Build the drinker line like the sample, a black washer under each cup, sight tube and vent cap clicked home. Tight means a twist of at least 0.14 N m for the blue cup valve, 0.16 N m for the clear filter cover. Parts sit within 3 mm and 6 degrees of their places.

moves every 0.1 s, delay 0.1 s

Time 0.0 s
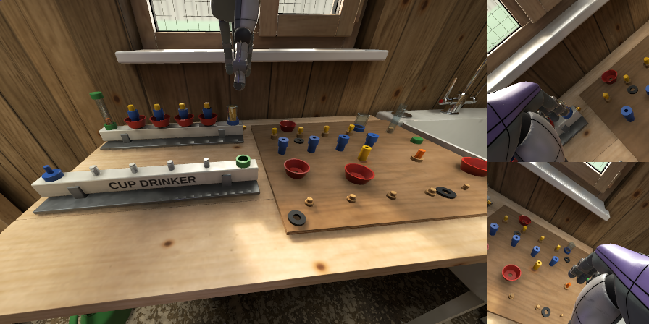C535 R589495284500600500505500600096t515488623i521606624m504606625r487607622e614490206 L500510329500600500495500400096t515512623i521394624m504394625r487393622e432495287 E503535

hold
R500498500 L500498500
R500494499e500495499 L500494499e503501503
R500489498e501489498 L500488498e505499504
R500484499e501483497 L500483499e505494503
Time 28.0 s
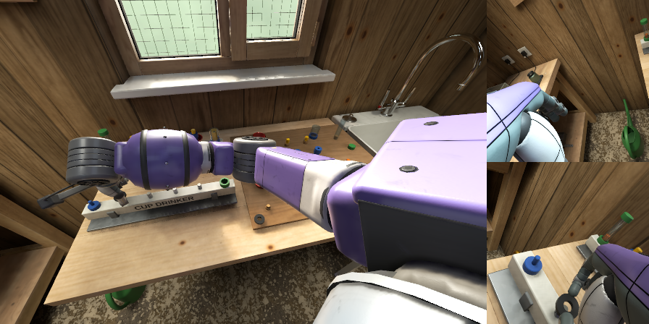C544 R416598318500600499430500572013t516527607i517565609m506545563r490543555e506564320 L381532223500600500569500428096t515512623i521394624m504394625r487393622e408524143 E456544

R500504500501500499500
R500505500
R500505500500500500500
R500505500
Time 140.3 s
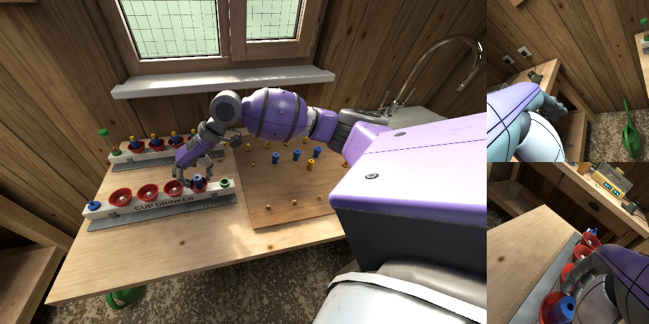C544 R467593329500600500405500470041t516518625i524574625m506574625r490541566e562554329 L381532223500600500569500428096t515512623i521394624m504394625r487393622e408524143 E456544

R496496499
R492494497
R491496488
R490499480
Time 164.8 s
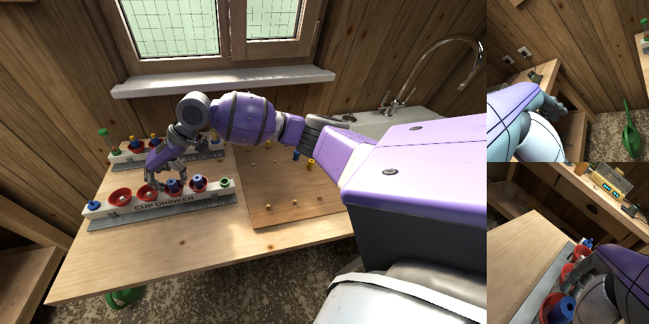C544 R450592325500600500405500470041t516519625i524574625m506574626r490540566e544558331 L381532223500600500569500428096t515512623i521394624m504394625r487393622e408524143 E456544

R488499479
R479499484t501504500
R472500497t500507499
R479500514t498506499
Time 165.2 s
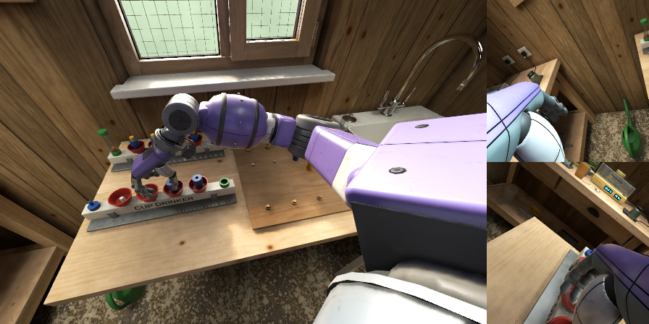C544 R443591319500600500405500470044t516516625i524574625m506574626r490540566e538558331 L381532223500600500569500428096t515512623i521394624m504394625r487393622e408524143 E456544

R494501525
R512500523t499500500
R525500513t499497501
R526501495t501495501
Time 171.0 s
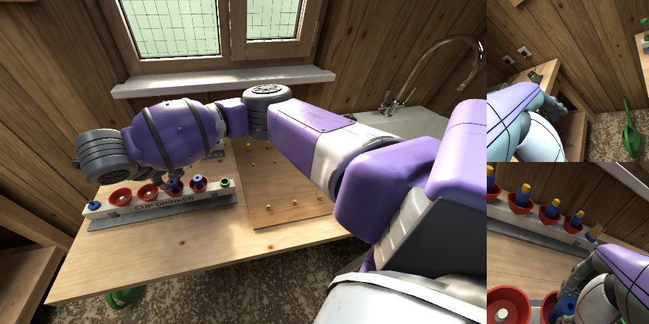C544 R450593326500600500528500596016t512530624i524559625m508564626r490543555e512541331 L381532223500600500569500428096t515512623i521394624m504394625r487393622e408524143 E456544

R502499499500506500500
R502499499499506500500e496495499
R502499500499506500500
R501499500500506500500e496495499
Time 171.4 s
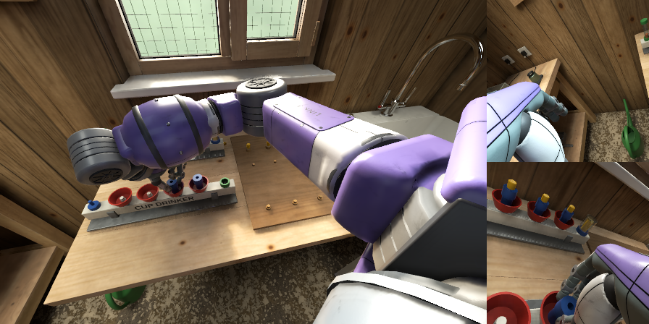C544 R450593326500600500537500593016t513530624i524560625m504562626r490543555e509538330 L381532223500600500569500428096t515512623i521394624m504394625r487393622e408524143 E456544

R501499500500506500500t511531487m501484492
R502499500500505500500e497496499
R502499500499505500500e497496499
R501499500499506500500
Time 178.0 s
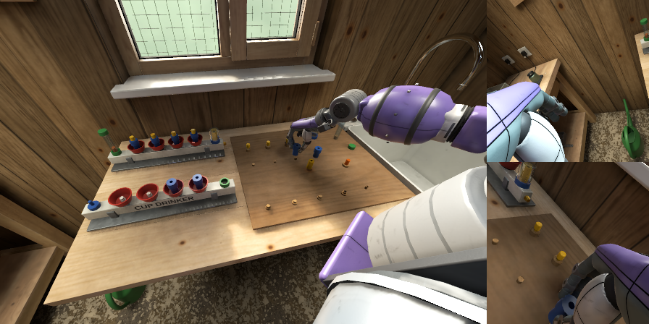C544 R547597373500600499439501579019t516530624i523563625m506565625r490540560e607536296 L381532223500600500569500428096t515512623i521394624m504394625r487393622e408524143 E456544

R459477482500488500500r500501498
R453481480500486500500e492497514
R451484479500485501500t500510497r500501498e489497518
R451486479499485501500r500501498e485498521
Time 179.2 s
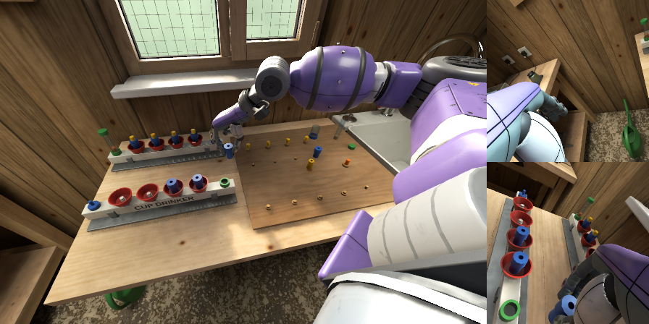C544 R487578346501600500403501526019t515530624i524562625m506565625r490543556e584528322 L381532223500600500569500428096t515512623i521394624m504394625r487393622e408524143 E456544

R449493478500484500500e456486522
R450494479500485500500t500510497m500494498e455489519
R449497477499484501500e450492517
R449499477500484501500
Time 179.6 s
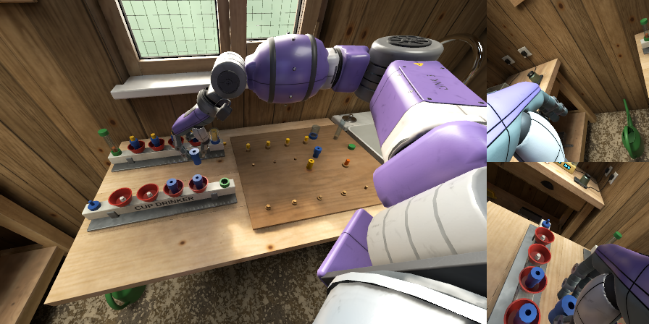C544 R465576336501600499400501503019t515530624i524562625m506565625r490543556e565523332 L381532223500600500569500428096t515512623i521394624m504394625r487393622e408524143 E456544

R449501478500485501500t500509498
R449505478500485501500t500510497
R453512479500486500500
R463519483500488500500t500512497i499495499m500493498e460509500
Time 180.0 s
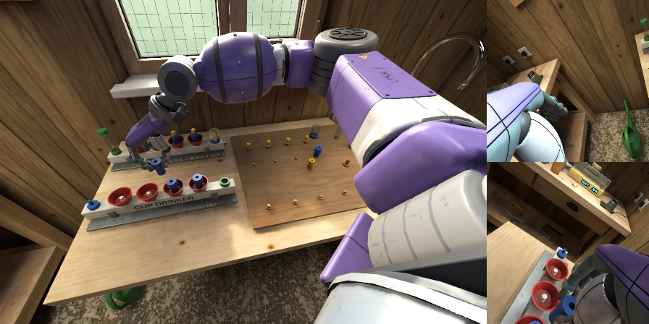C544 R443576326500600499402500480018t515530624i524562625m506565625r490543556e543521336 L381531223500600500569500428096t515512623i521394624m504394625r487393622e408524143 E456544

R474524488500492501500t500513496i499495498m499492497e469509498
R486523494500496501500t500514496i499494498
R495518498501498501500t501515496i499493498m499491497
R499511499t501512497i499495499m500492498
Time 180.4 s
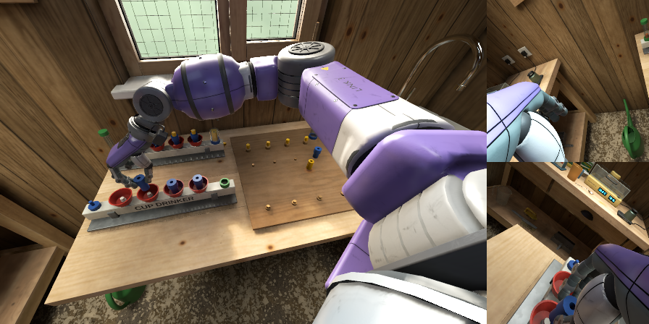C544 R433587322500600499405500470017t515531624i524561624m506565625r490543556e528526336 L381532223500600500569500428096t515512623i521394624m504394625r487393622e408524143 E456544

R500503500t500510498i499496499m500493498
hold
hold
R501500500
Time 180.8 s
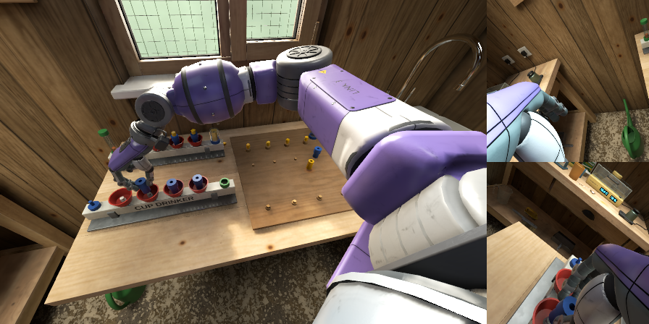C544 R433588322500600500405500469018t515530624i523561625m506565625r490543556e528527336 L381532223500600500569500428096t515512623i521394624m504394625r487393622e408524143 E456544

R502500499
R502501498
R501503499
R500505500
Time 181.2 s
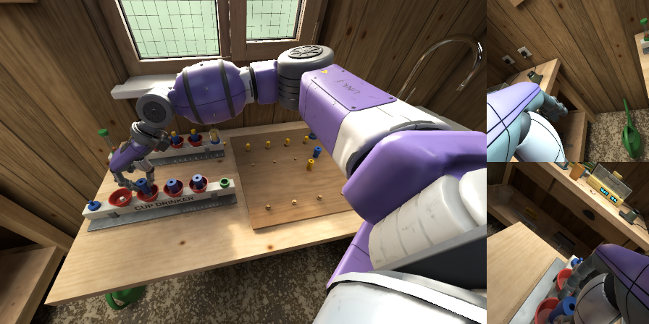C544 R433589321500600500405500469018t515530624i523561625m506565625r490543556e528527336 L381532223500600500569500428096t515512623i521394624m504394625r487393622e408524143 E456544

R500505500
R500505499
R500505500
R500505500
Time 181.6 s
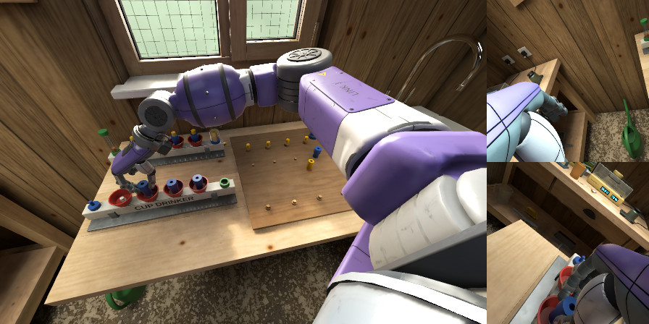C544 R433591321500600500405500469018t515530624i523561625m506565625r490543556e528528336 L381532223500600500569500428096t515512623i521394624m504394625r487393622e408524143 E456544

R500504500
R500503500
R500500500t500513496
Rt500514496m500493497
hold
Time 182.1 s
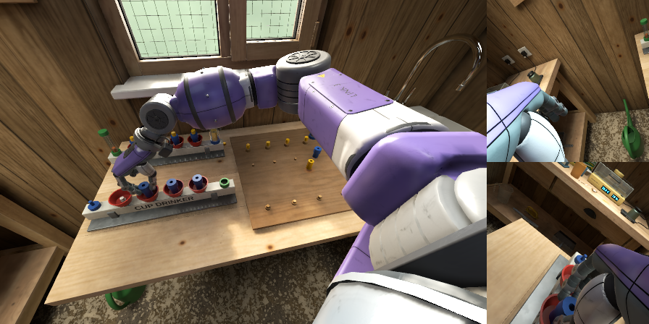C544 R433592321500600500405500469018t515530624i523561625m506564625r490543556e528529336 L381532223500600500569500428096t515512623i521394624m504394625r487393622e408524143 E456544

hold
Ri500496499
hold
Rt500512497m500494498
Rt500506499i499498500m500497499
Rt500499500i499500500m500501500
Rt500499500i500501500
Rt500499500i500502500m500502500
Rt500498500i500503500m500502500
Rt500496500i500504500m500504500
Rt500490499i500510500m500509500r500498505
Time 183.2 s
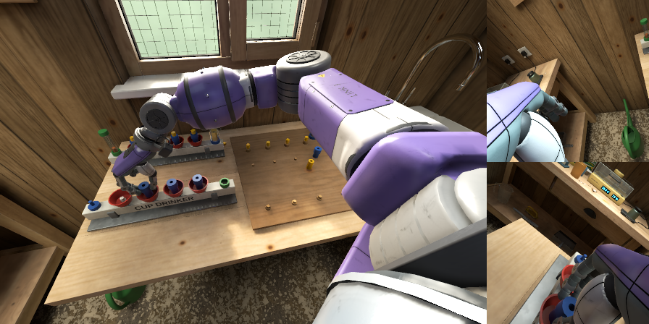C544 R433592321500600500405500469023t515527625i523564625m506567625r490543556e528529336 L381532223500600500569500428096t515512623i521394624m504394625r487393622e408524143 E456544

Rt500492499m500507500r500497506
Ri500507500r500497507
Rt500499500r500500506
hold
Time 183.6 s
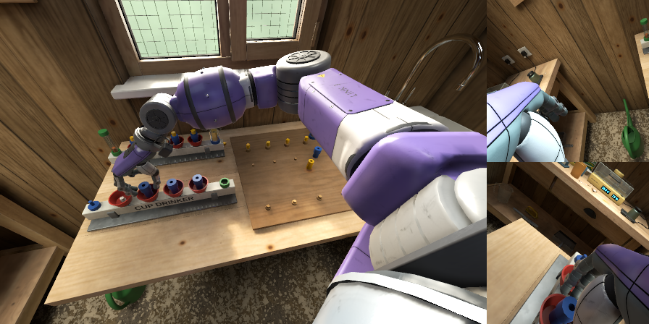C544 R433592321500600500405500469040t515519624i523573625m506574625r490539562e528529336 L381532223500600500569500428096t515512623i521394624m504394625r487393622e408524143 E456544

Rr500501503
R496498500i500501500
R491495500
R489496492
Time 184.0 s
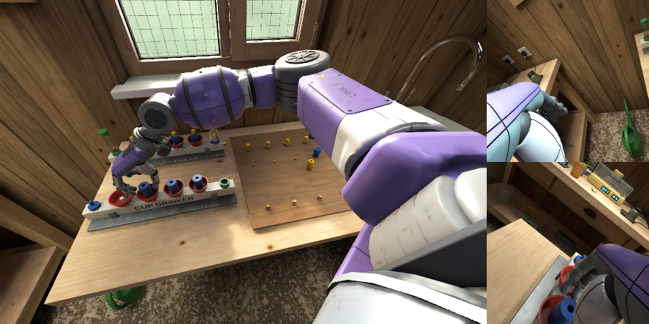C544 R432592321500600500405500469040t515519624i524574625m506574625r490541566e528529336 L381532223500600500569500428096t515512623i521394624m504394625r487393622e408524143 E456544

R490498482
R484499482
R475499491t501506500
R475500505t499508499
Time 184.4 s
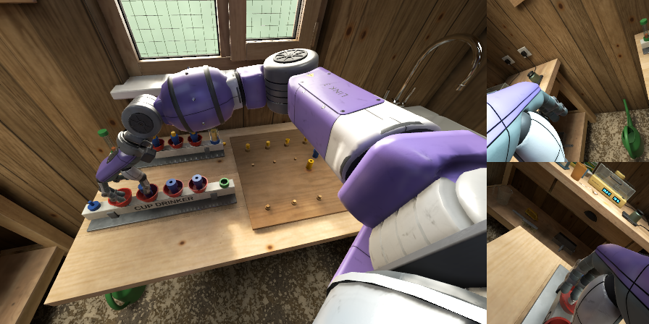C544 R426591315500600500405500469046t517514625i524574625m506574625r490541566e522529335 L381532223500600500569500428096t515512623i521394624m504394625r487393622e408524143 E456544

R483501519500500500500t497508499
R501502524e501503500
R517500520t499500500e516499504
R524500507t500497501
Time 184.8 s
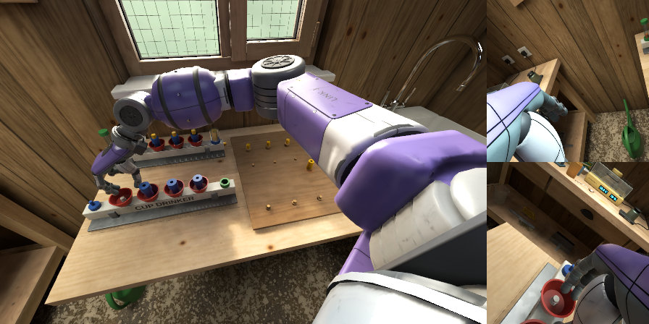C544 R422591322500600499405500469036t515523624i524575625m506574625r490541566e517531334 L381533223500600500569500428096t515512623i521394624m504394625r487393622e408525143 E456544

R524501493t501495501
R514501481t503494501
R500500475t506497501
R486500479t507501500
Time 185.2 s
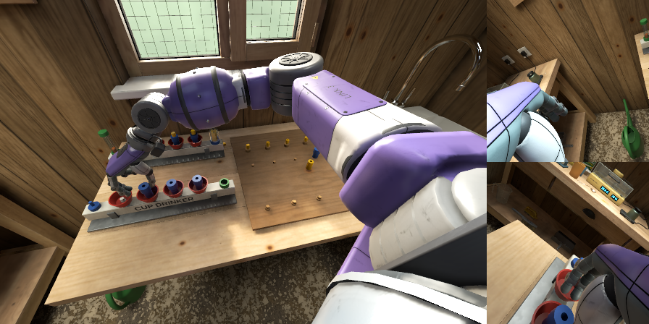C544 R430592320500600500405500469044t511515624i524575625m506574625r490541566e525530335 L381533223500600500569500428096t515512623i521394624m504394625r487393622e408525143 E456544

R474500488t506505500
R474500504t502508499
R482500518t498509499e484502496
R500500523
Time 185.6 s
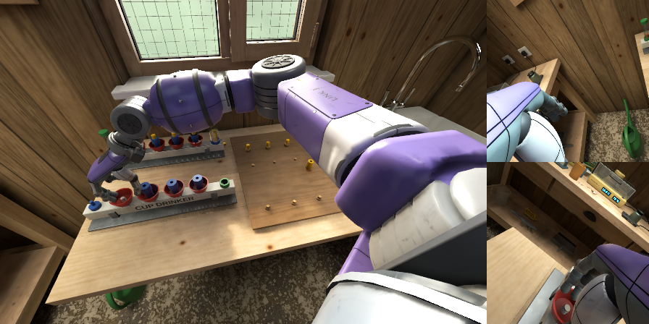C544 R421592318500600499405500469040t520519624i524575625m506574625r490541566e517531334 L381533223500600500569500428096t515512623i521394624m504394625r487393622e408525143 E456544

R516500521t496501500
R524500509t496497501
R526502494t497493501
R516502481t500491501
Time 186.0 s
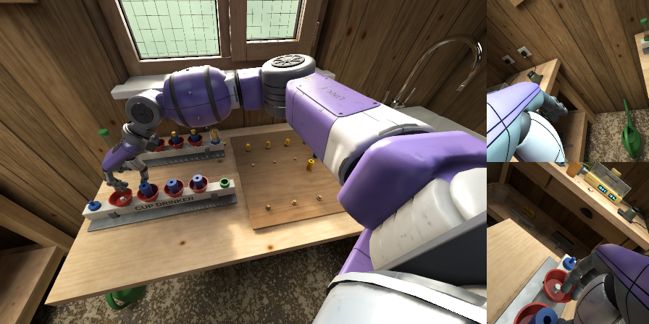C544 R427591324500600500405500469034t512526623i524575625m506574625r490541566e521531335 L381532223500600500569500428096t515512623i521394624m504394625r487393622e408525143 E456544

R501501474t505493501
R486500477t507498501e484495497
R474500487t508504501e474497494
R474500503t504509500
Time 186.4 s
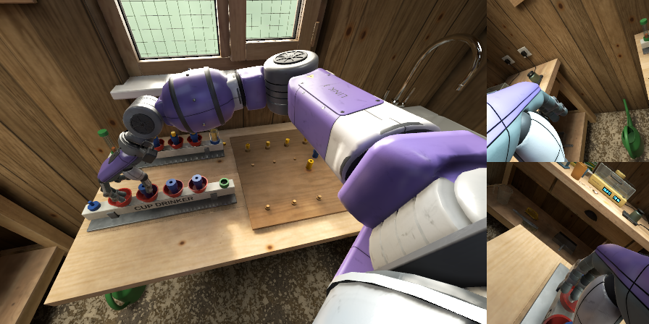C544 R426592316500600499405500469050t516509625i524575625m506574625r490541566e522529335 L381532223500600500569500428096t515512623i521394624m504394625r487393622e408524143 E456544

R482500518t499511499
R500501524t496508499
R516501522t494503499
R524501509t496499500
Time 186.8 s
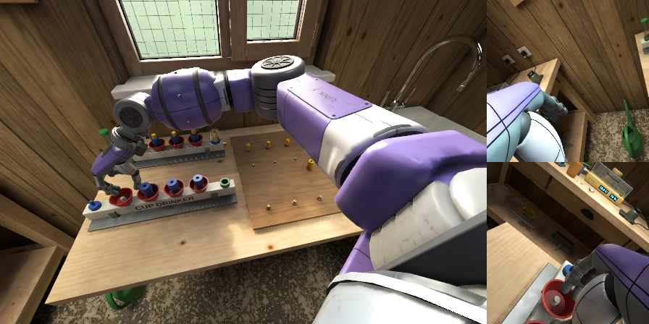C544 R422591322500600499405500469034t518526624i524575625m506574625r490541566e517531334 L381533223500600500569500428096t515512623i521394624m504394625r487393622e408525143 E456544

R525502493t497494501
R521503489t500492501e519495504
R516506494t504493501
R509504499t506496501
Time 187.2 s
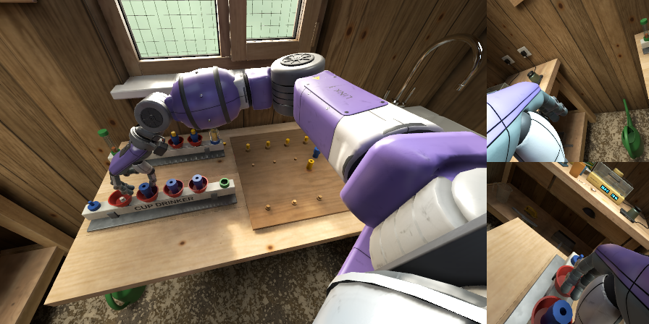C544 R432592322500600500405500469039t512520624i524575625m506574625r490541566e526530336 L381532223500600500569500428096t515512623i521394624m504394625r487393622e408524143 E456544

Rt502499500
R500501500
hold
Rt500501500
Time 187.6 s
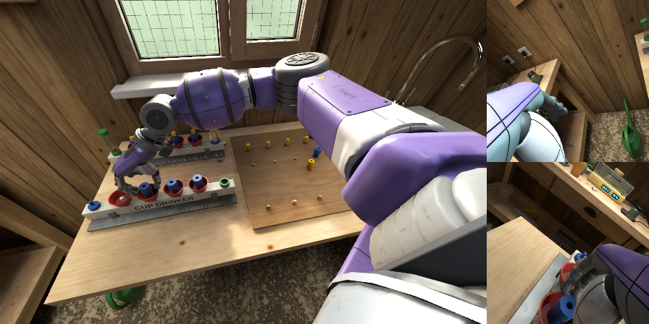C544 R433593322500600499405500469041t515519624i524575625m506574625r490541566e528530336 L381532223500600500569500428096t515512623i521394624m504394625r487393622e408524143 E456544

R497497499
R493495497
R490495490
R490498481
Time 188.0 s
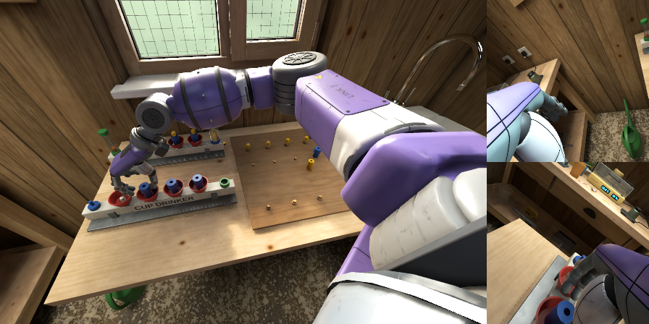C544 R431592321500600499405500469040t515519624i524575625m506574625r490541566e526530336 L381532223500600500569500428096t515512623i521394624m504394625r487393622e408524143 E456544

R484499481
R474500490t502506500
R474500505t500508499
R484501519t497508499e487503496
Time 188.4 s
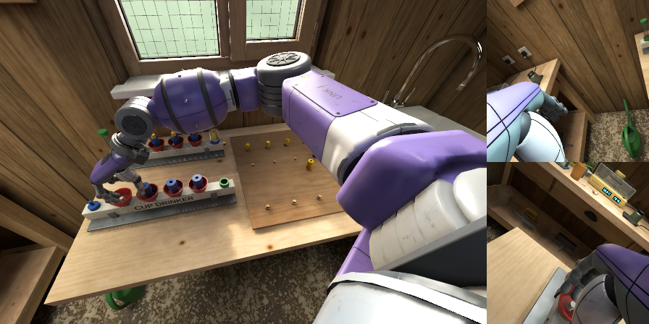C544 R423591315500600499405500469043t518517625i524575625m506574625r490541566e519530335 L381532223500600500569500428096t515512623i521394624m504394625r487393622e408524143 E456544

R501501523e502501500
R516500520t498500500
R524501507t500497500
R525501493t501495501
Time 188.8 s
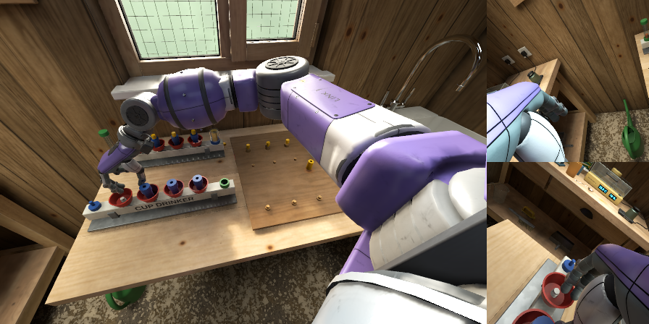C544 R425592324500600500405500469035t513524623i524575625m506574625r490541566e519531334 L381533223500600500569500428096t515512623i521394624m504394625r487393622e408525143 E456544

R520502490t503494501
R515504494t506496501
R508504499
Rt501500500
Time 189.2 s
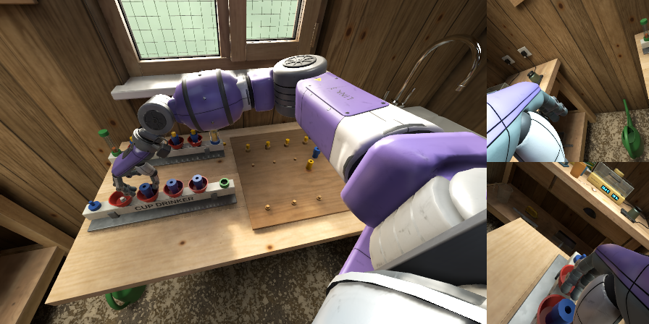C544 R432593322500600500405500469041t515518624i524575625m506574625r490541566e527531336 L381533223500600500569500428096t515512623i521394624m504394625r487393622e408525143 E456544

Rt500501500
hold
hold
R497498499
R492495498
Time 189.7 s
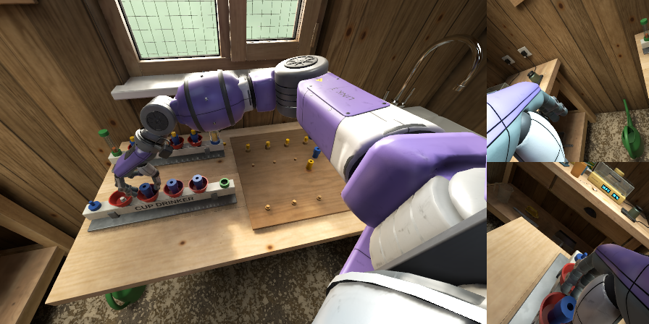C544 R433594322500600499405500469041t516519624i524575625m506574625r490541566e528531336 L381533223500600500569500428096t515512623i521394624m504394625r487393622e408525143 E456544

R490495491
R491498482e491494499
R486499482e483495497
R477499489t501506499e477499495
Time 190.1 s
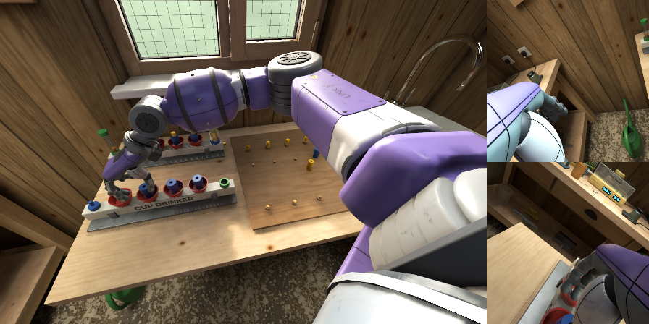C544 R429592316500600499405500469045t515514625i524575625m506574625r490541566e524529335 L381532223500600500569500428096t515512623i521394624m504394625r487393622e408524143 E456544

R475499502t500508499e477502494
R481501515t497508499
R496500521
R511501521t499500500
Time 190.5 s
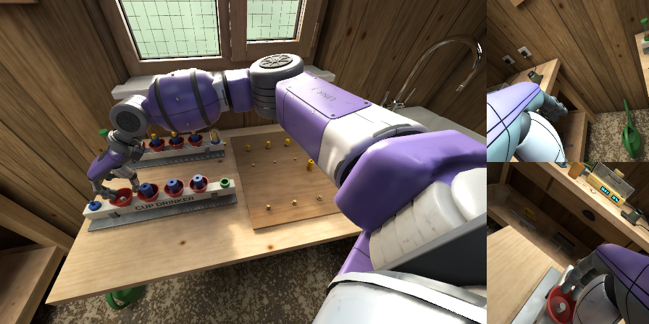C544 R421592319500600499405500469038t515521624i524575625m506574625r490541566e516530333 L381533223500600500569500428096t515512623i521394624m504394625r487393622e408524143 E456544

R520500513t500498500
R524501501t501496501
R523503495t502494501
R519504493
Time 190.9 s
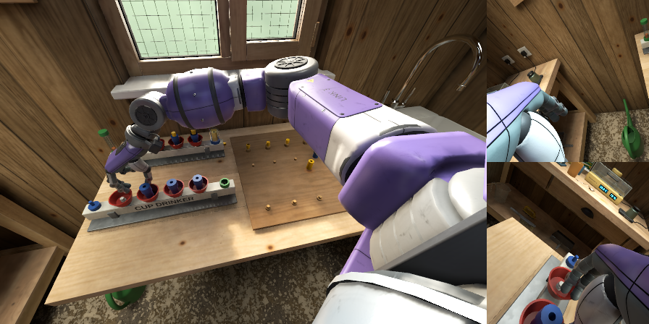C544 R429592323500600500405500469038t511521624i524575625m506574625r490541566e523531335 L381533223500600500569500428096t515512623i521394624m504394625r487393622e408525143 E456544

R513504495t505497501
Rt501500500
Rt500501500
hold
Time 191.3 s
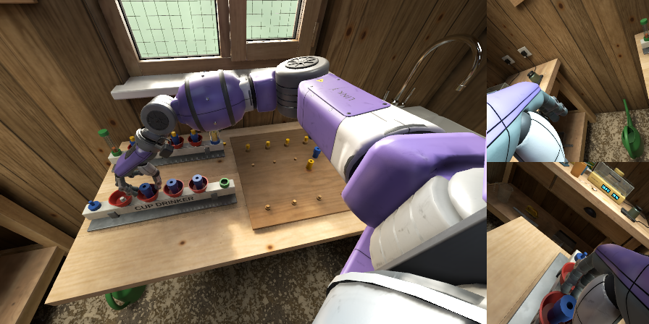C544 R433593322500600500405500469042t516518625i524575625m506574625r490541566e528532336 L381532223500600500569500428096t515512623i521394624m504394625r487393622e408525143 E456544

Rt499501500m501499500
Rt500505500i500496500m501495500
Rt500505500
Rt500505500i500496500m500495500
Rt500504500i500496500m500495500
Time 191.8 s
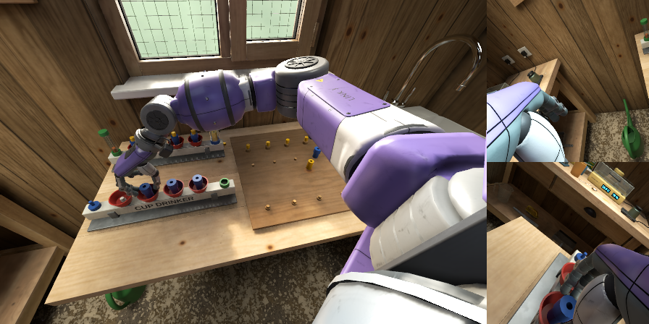C544 R433593322500600499405500469034t515522624i524572625m507571625r490541566e528532336 L381532223500600500569500428096t515512623i521394624m504394625r487393622e408525143 E456544

Rt500504500i500496500m500495500
Rt500504500i500496500m500495500
Rt500504500i500496500m500495500
Rt500505500i500496500m500495500
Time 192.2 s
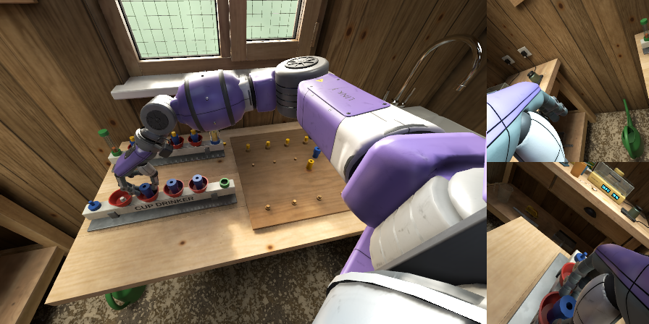C544 R433593322500600500405500469025t515526625i523567625m507565625r490541566e528531336 L381532223500600500569500428096t515512623i521394624m504394625r487393622e408525143 E456544

Rt499500500i500496500m499500500
Ri500496500
Rt500504499i500501500m500498499
Rt501517495i499495498m500492497r500500498
Rt502523493i499492497m500489496r500500497
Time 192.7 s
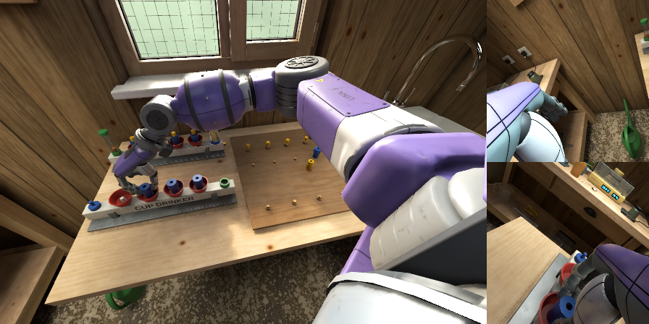C544 R433593322500600499405500469022t515526625i524563625m506564625r490541566e528531336 L381532223500600500569500428096t515512623i521394624m504394625r487393622e408525143 E456544

hold
R500500500500511500500t503523492i499490497m499488495r500500497e500490500
R500500500500526500500i498490497r500500497
R500500499500534500500t503524492
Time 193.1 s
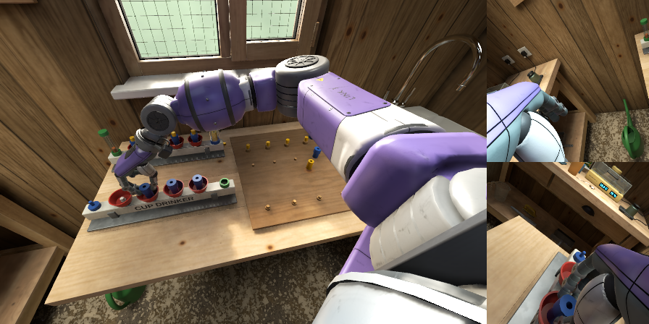C544 R433594322500600499403500475018t515529624i524563625m506562625r490541563e528530336 L381533223500600500569500428096t515512623i521394624m504394625r487393622e408525143 E456544

R500500499500536500500t503526491i498488496m500487495r500500497
R500500499500537500500t504528489i498487496m500486494
R499500500500537500500t504530488i498486495m500485493r500501497
R499500500500537500500e481503497
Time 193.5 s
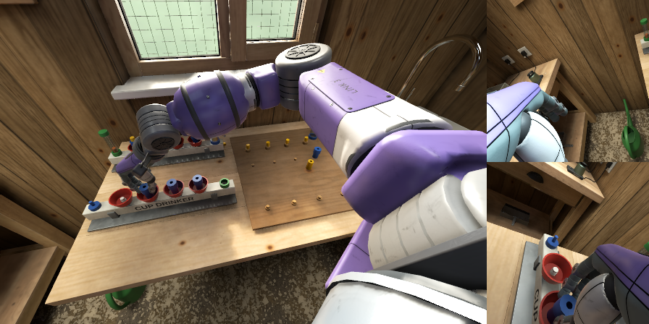C544 R433594322500600500404500527018t515530624i524563625m506562625r490541559e527527336 L381533223500600500569500428096t515512623i521394624m504394625r487393622e408525143 E456544

R499499499500536500500r500501498
R499499499500526500500r500501498
R499499500500512500500
hold
